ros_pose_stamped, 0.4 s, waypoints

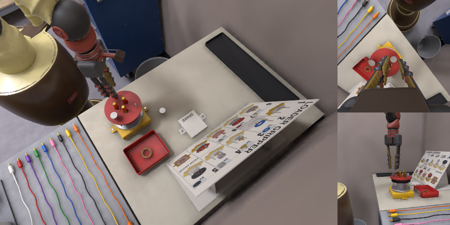R 479 34 186, 1 0 -100, -42 91 -1, 30. Base. Camera 851 -189 784, -23 35 -91, 89 45 -5
pose: {position: {x: 0.4787, y: 0.0342, z: 0.1857}, orientation: {x: -0.214, y: 0.977, z: -0.003, w: 0.003}}
gripper: {position: 0.0303}
base: {forward: 0.0000, left: 0.0000, turn_left: 0.000}

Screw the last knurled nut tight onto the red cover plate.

pose: {position: {x: 0.5233, y: 0.0570, z: 0.1857}, orientation: {x: -0.522, y: 0.853, z: -0.004, w: 0.001}}
base: {forward: 0.0001, left: 0.0004, turn_left: 0.000}
